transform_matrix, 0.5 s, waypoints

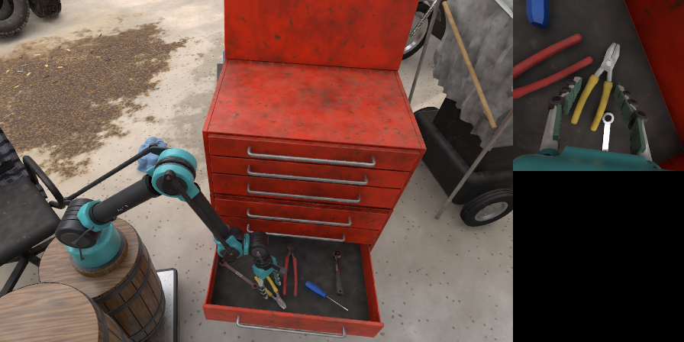R 36 -677 597, -25 -19 -95, -60 80 0, 66. Camera -502 -498 1892, 67 -13 -73, -16 -99 2
matrix: -0.762 -0.598 -0.249 0.036 -0.568 0.801 -0.187 -0.677 0.311 -0.001 -0.950 0.597; gripper: 0.066

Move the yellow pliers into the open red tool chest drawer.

matrix: -0.762 -0.599 -0.249 0.038 -0.569 0.801 -0.187 -0.673 0.311 -0.001 -0.950 0.746
